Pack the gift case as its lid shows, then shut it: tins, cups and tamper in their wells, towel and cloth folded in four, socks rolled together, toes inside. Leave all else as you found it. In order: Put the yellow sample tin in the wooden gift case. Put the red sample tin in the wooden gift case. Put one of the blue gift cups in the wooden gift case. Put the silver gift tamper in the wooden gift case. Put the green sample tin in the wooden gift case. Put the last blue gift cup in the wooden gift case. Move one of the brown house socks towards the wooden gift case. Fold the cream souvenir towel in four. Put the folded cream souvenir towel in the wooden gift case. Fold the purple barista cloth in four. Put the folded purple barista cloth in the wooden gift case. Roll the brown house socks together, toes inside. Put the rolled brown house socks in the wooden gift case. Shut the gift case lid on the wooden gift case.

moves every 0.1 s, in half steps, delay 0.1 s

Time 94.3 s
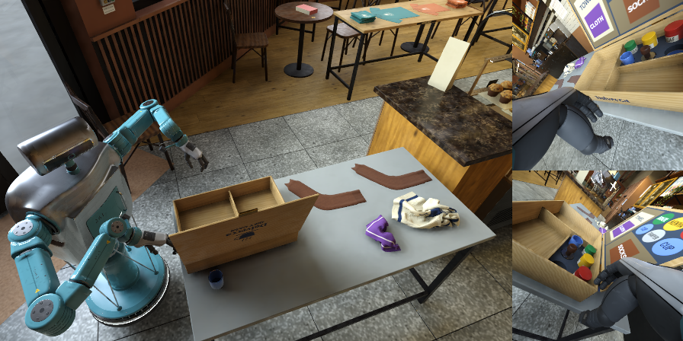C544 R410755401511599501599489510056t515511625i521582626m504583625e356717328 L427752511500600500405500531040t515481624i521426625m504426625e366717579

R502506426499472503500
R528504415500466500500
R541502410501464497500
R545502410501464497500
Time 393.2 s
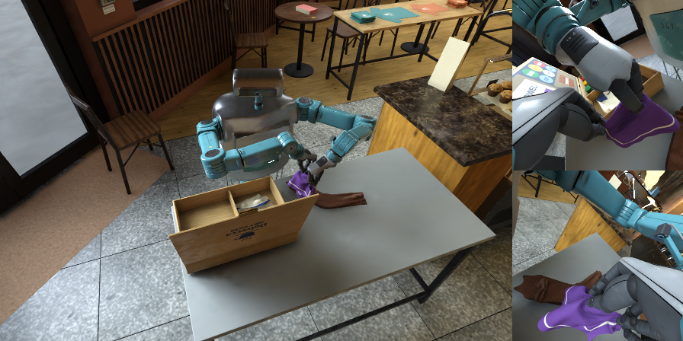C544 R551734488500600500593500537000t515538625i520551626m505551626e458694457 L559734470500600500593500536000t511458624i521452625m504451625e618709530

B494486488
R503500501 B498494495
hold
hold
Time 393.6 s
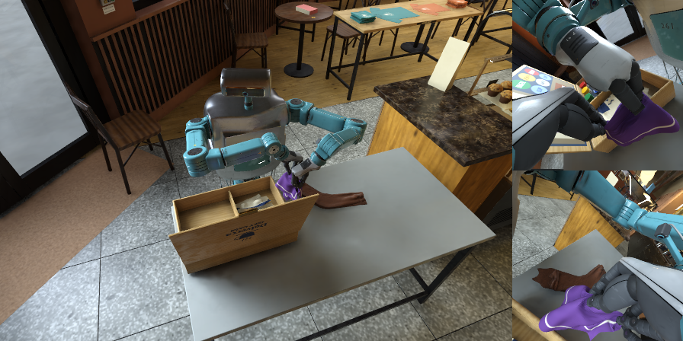C544 R537734485500600500595500532000t515538625i520551626m505551626e445694459 L543734467500600500595500531000t511458624i521452625m504451625e608709525

hold
hold
hold
hold
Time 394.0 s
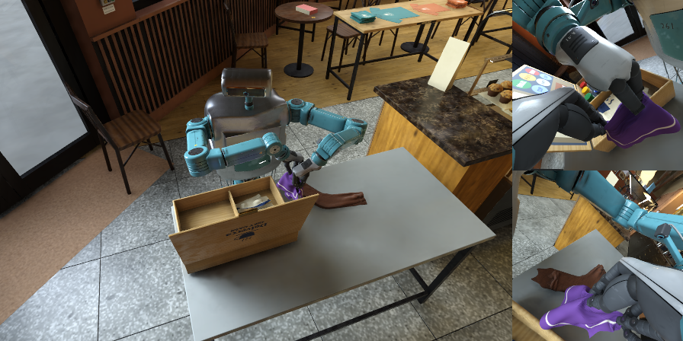C544 R537734485500600500595500532000t515538625i520551626m505551626e446694459 L544734467500600500595500531000t511458624i521452625m504451625e608709525

R500500500 L500500500
hold
hold
hold
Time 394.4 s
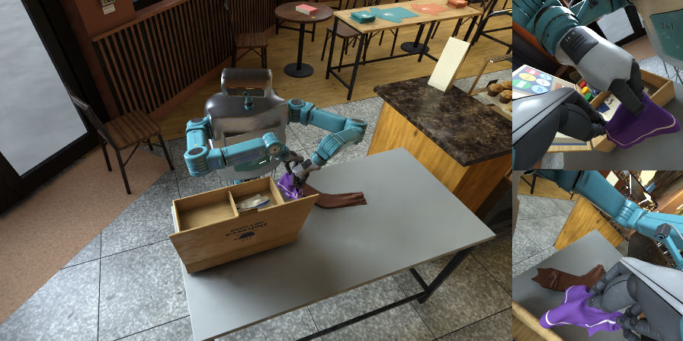C544 R537734485500600500595500532000t515538625i520551626m505551626e446694459 L544734467500600500595500531000t511458624i521452625m504451625e608709525

hold
hold
hold
hold
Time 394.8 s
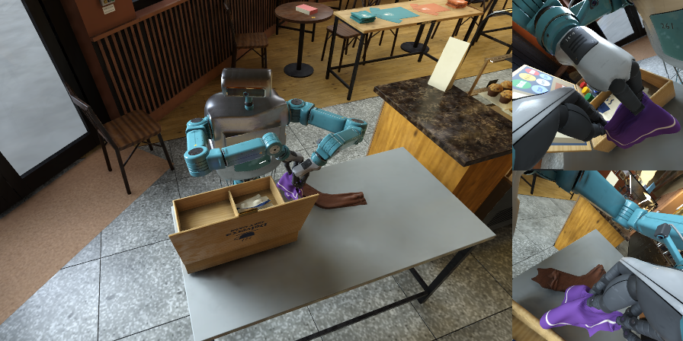C544 R537734485500600500595500532000t515538625i520551626m505551626e446694459 L544734467500600500595500531000t511458624i521452625m504451625e608709525

hold
hold
hold
hold
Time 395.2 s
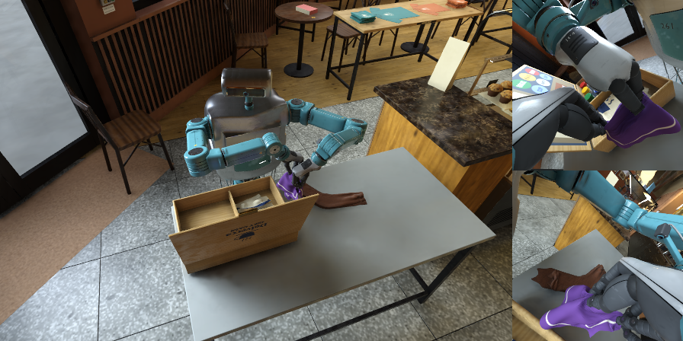C544 R537734485500600500595500532000t515538625i520551626m505551626e446694459 L544734467500600500595500531000t511458624i521452625m504451625e608709525

hold
R507506501 L507506501
R515514505 L515514505
R523528508 L524528505500498500500
R527536508500498500500 L526538506
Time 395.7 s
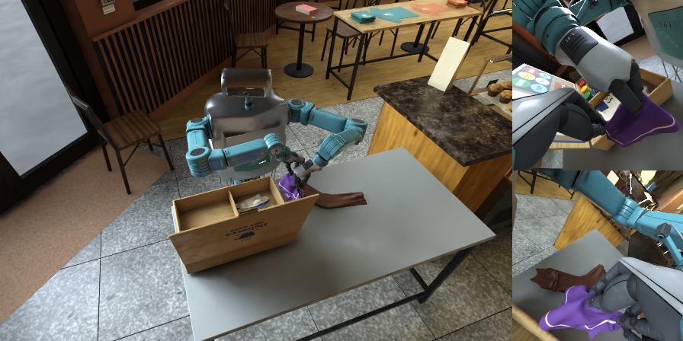C544 R539736486500600500595500532000t515538625i520551626m505551626e447695459 L546736467500600500595500532000t511458624i521452625m504451625e609710526

R521542504 L522544506500498500500
R510546503 L510544503
R490538496 L491538495
R472528490 L474528489
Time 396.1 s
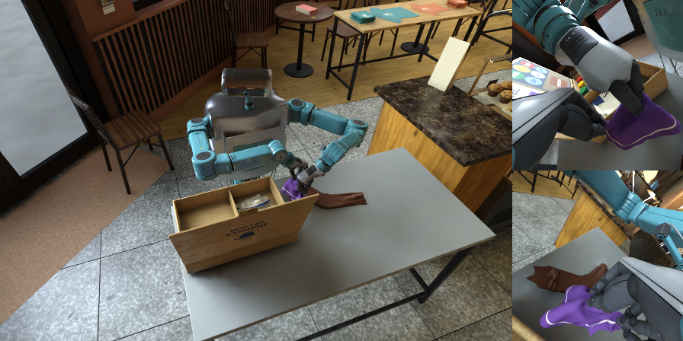C544 R543746487500600500594500533000t515538625i520551626m505551626e451699459 L549746468500600500594500533000t511458624i521452625m504451625e612715530

R457518485e457506490 L458516483
R449512482e446502490 L449510480
R446508479 L444508480
R444508480 L444510480e472494464
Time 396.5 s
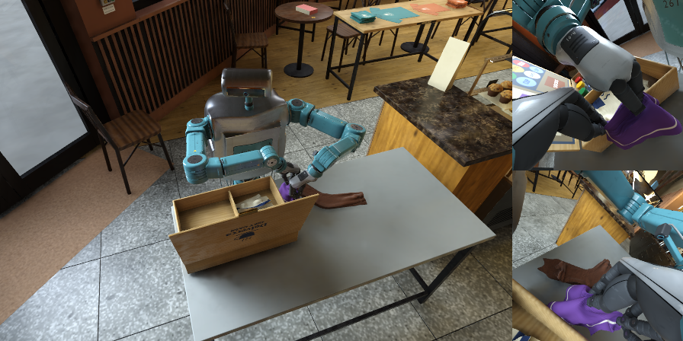C544 R535749484500600500595500533000t515538625i520551626m505551626e443701457 L541749465500600500595500533000t511458624i521452625m504451625e608717524

R447514481 L449514480
R447520481 L449518480
R449524482501500502500 L449522482
R449524482 L449526482
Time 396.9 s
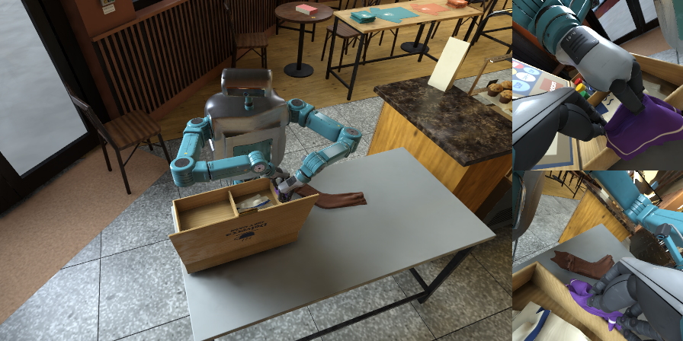C544 R522753479500600500594500533000t515538625i520551626m505551626e431704456 L528752460500600500594500533000t511458624i521452625m504451625e601717517

R453528485 L454528482
R455532486e455514506 L457532485
R460536486 L460536486
R462536487 L462536486
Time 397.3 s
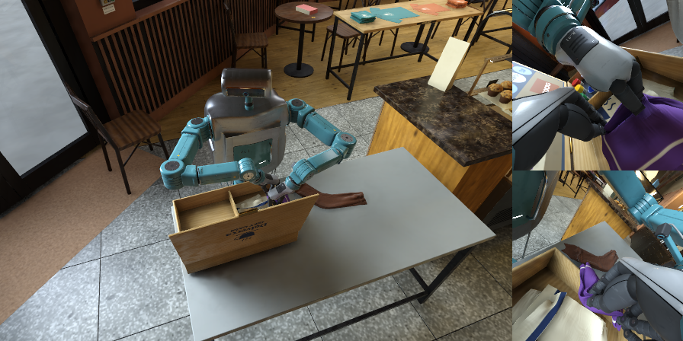C544 R512759476500600500594500533000t515538625i520551626m505551626e420708457 L518759457500600500594500533000t511458624i521452625m504451625e595720511

R462538487 L464538487
R464536487 L467536488
R468534490 L468534490
R470532491 L469532489
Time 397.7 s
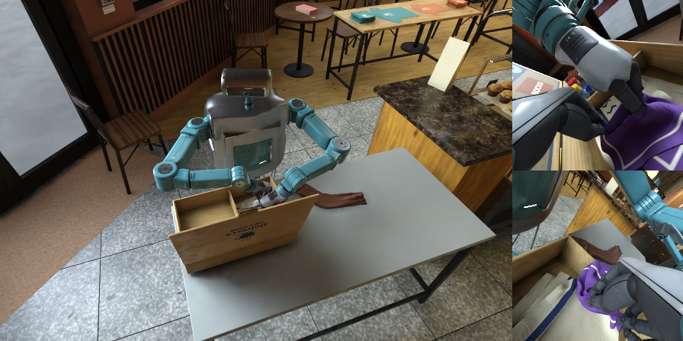C544 R504767473500600500594500533000t515538625i520551626m505551626e412713459 L511767454500600500594500533000t511458624i521452625m504451625e588724507

R469532489 L469530489
R469530489 L469528489
R470524491 L472524490
R472518490 L472520490e476502488
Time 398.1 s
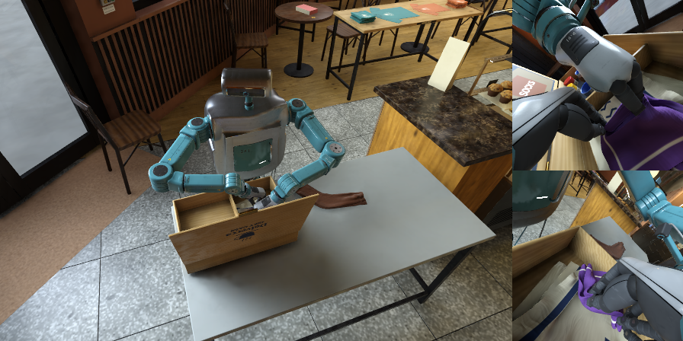C544 R498773471500600500594500533000t515538625i520551626m505551626e406717461 L504773452500600500594500533000t511458624i521452625m504451625e583727504

R473516492 L474516489
R473514492 L474514489
R475514491 L473514492
R475514491 L475514491
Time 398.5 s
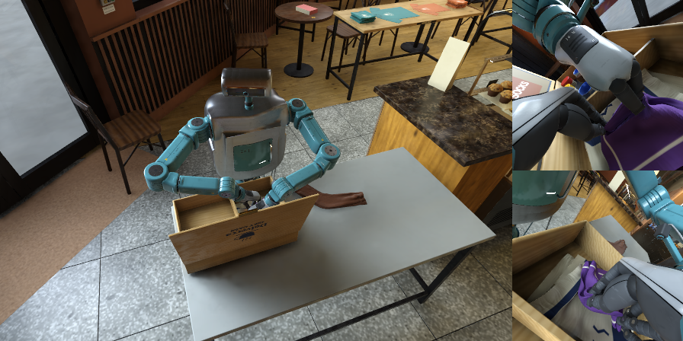C544 R492777469500600500594500533000t515538625i520551626m505551626e400719463 L498777450500600500594500533000t511458624i521452625m504451625e577728502

R480512493e480498508 L480510493
R487506495 L487506495
R495502498
hold
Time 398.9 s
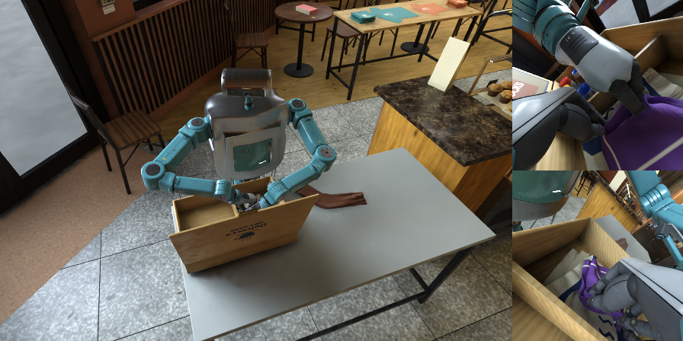C544 R488779467500600500594500533000t515538625i520551626m505551626e397719465 L494779449500600500594500533000t511458624i521452625m504451625e573729500

L500500500
hold
hold
L500500500
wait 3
R505494502 L504494500
R510486504 L510486503
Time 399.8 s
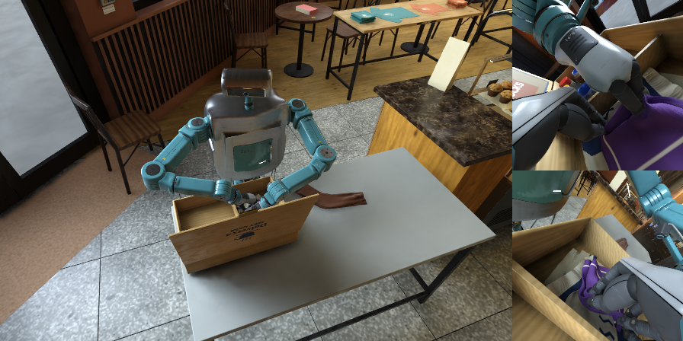C544 R488779467500600500594500533000t515538625i520551626m505551626e396719465 L494779449500600500594500533000t511458624i521452625m504451625e573730500

R518474508 L518474506
R525464509 L525464509
R530456509 L531456511
R531454511 L532454510
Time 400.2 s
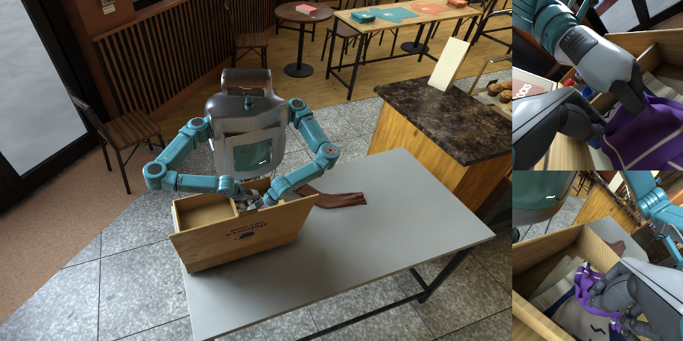C544 R492774468500600500594500533000t515538625i520551626m505551626e399717464 L498774450500600500594500533000t511458624i521452625m504451625e576727501

R531448511504500500500 L531452511502500499500
R528444510507500501500e528470489 L528446510504500500500e522468506
R526438511508500503500 L525444509508500503500e518468506
R524434512510500504500 L523440510510500504500
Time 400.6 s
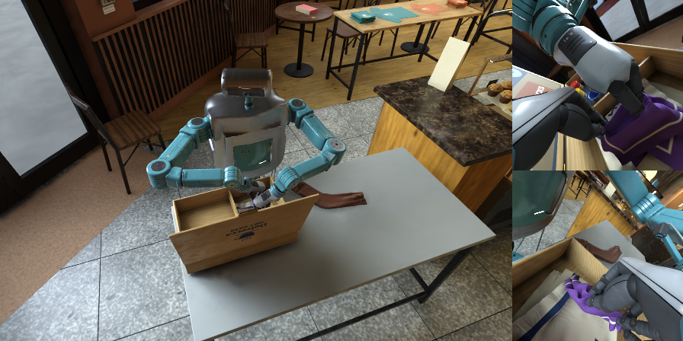C544 R499761471499600503594500533000t515538625i520551626m505551626e405712461 L505761453499600502594500533000t511458624i521452625m504451625e582722503

R523432510510500503500 L523440510512500504500
R523432510510500503500 L523440510512502504500
R523432510512500504500 L523440510512500504500
R526434511513500505500 L526442511512500504500
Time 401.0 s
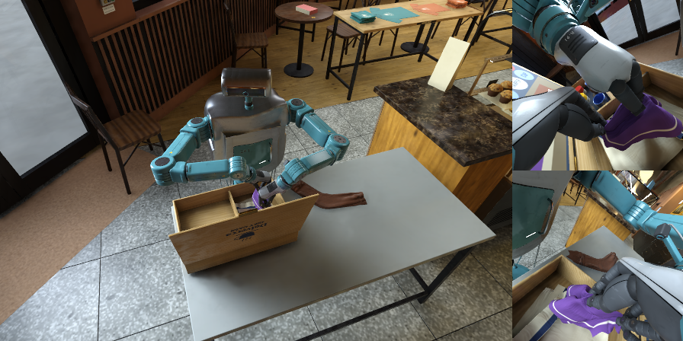C544 R503748473496600509594500533000t515538625i520551626m505551626e412705459 L509750455497600509595500533000t511458624i521453625m504451625e585716504

R529440512518500506500e539472495 L529452514516500507500
R534448514520500507500 L534462519520500507500
R541458516527502508500 L538476523527500508500
R544466519532502510500 L541486526532500510500
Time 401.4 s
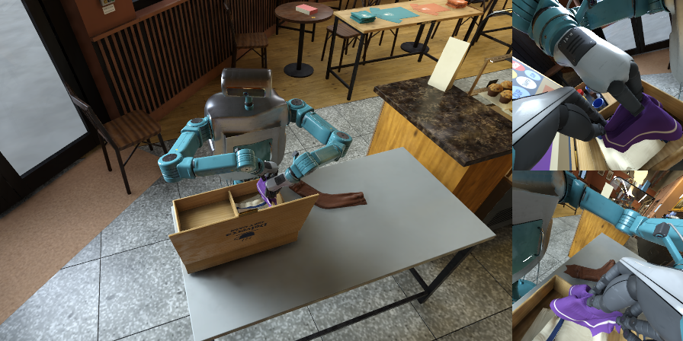C544 R510734477491597524594500533000t515538625i520551626m505551626e421700458 L516739459492597523594500533000t511458624i521453625m504451625e587713505

R547470520535500512500 L542492528536500513500e515508511
R547472520533500512500 L544494527536500513500
R548476521533500512500 L544498529535500512500
R547484520532500510500 L543504530532500510500
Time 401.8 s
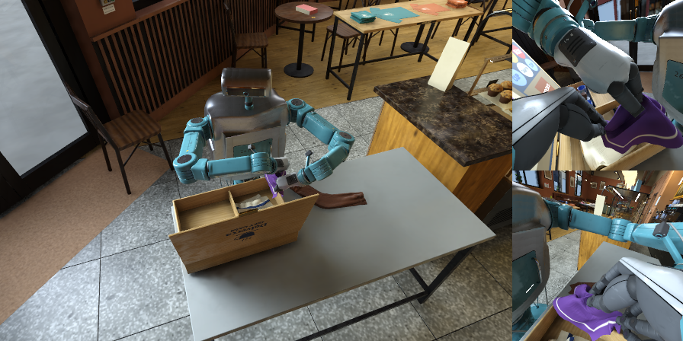C544 R520727482483587547594501533000t515538625i520551626m505551626e435700457 L525736466483587547594501533000t511458624i521453624m504451625e591715508

R547494520530500509500 L543512530530500509500
R545504520528500510500 L542520533530502509500
R545510520528500510500 L542522533528500510500
R544510519528502510500 L541524531528500510500
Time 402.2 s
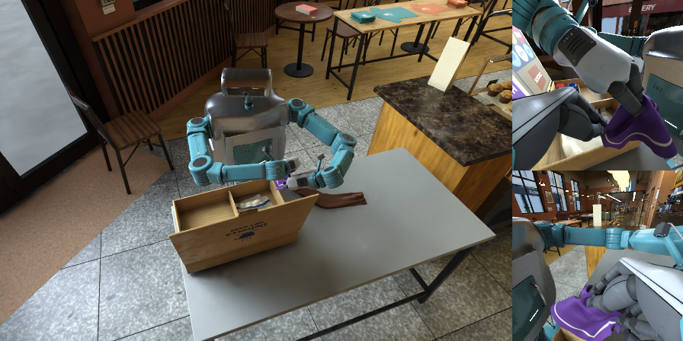C544 R530725487477572565594500533000t515538625i520551626m505551626e449705458 L534739474477573565595500533000t511458624i521453624m504451625e595720511

R543508519525502509500 L539524532527500508500
R540508518523500508500 L534522529525500507500e517518521
R529508514518500506500e540532514 L524516522518500506500
R518504508512500504500e522528511 L516510513510500504500
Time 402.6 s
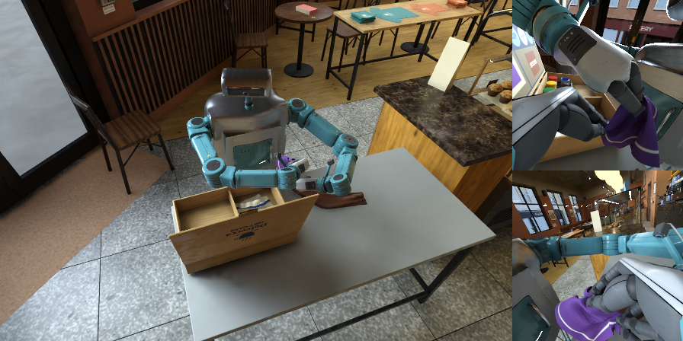C544 R538727491473559576594501533000t515538625i520551626m505551626e460711461 L541742480473559576594500533000t511459624i520454624m504451625e599726516

L507506506
R503500501 L503502501502502499500
hold
hold
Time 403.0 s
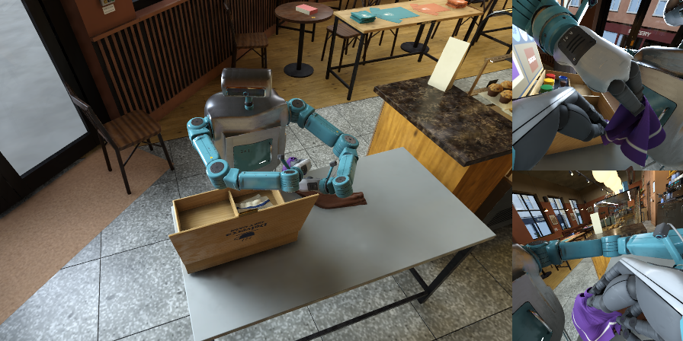C544 R540727492472554579594500533000t515538625i520551626m505551626e463714462 L543743482473555579595500532000t511459624i520454624m504451625e600727517

hold
hold
hold
hold
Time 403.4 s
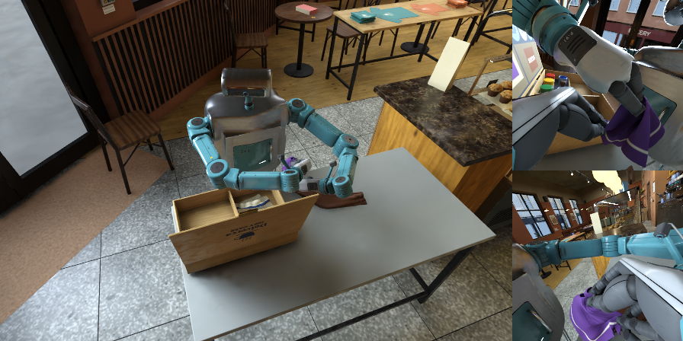C544 R540727492472554579594500533000t515538625i520551626m505551626e463714462 L543744482473555579595500532000t511459624i520454624m504451625e600727517

hold
hold
hold
hold
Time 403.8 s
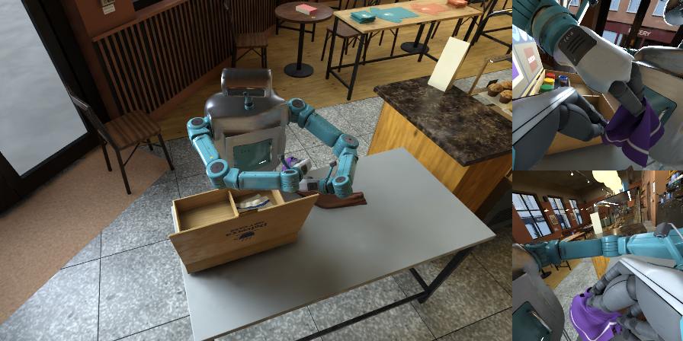C544 R540727492472554579594500533000t515538625i520551626m505551626e463714462 L543744482473555579595500532000t511459624i520454624m504451625e600727517

hold
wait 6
R501496502496502500500 L502494499496500500500
R503492503490502497500 L504486498490500497500
R507484506482502494500 L508474499482502494500
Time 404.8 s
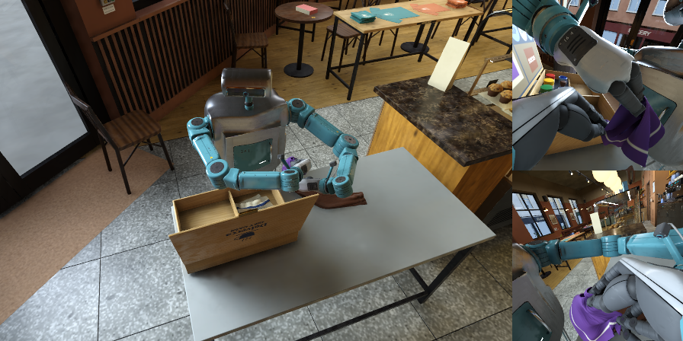C544 R540727492473555579595501533000t515538625i520551626m505551626e463714462 L544743482473556578595500532000t511459624i520454624m504451625e600727517

R511478511473504492500 L512464497473504492500
R512474513468506490500 L514458497468506490500
R512474513466506490500 L516456496466506490500
R513474510465506488500 L516456496466506490500
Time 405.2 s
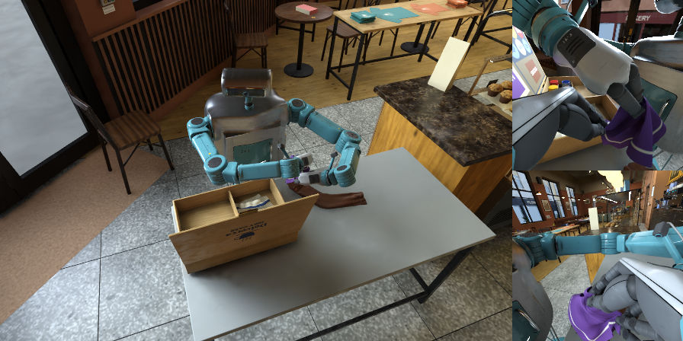C544 R543723494478570568595501530000t515538625i520551626m505551626e462707462 L546737481479571568595500530000t511458624i521453624m504451625e602721518

R513474512467506488500 L516456496466506490500
R513474512467506488500e490444508 L514456498466506490500e513458512
R513476512466506490500 L514456498466506490500e513462516
R514476514464506491500 L513456501466506490500
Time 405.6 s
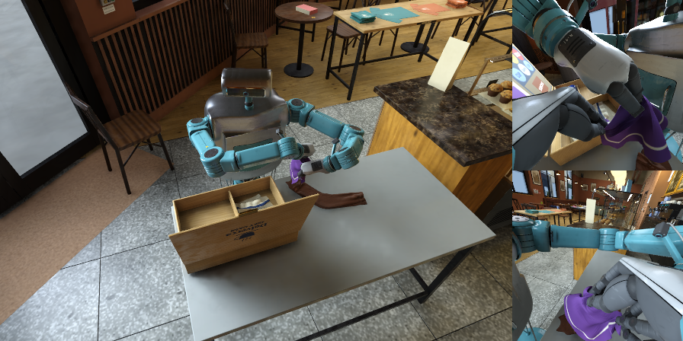C544 R546718495487587548597500525000t515538625i520551626m505551626e460696463 L550728479487587548597501525000t511457624i521453625m504450625e605713520

R514480514466506492500 L512458504466506492500
R516482513466506492500 L512458504466506492500
R515482511465508493500 L512460504465508493500
R513482512466508492500 L511460506466508492500
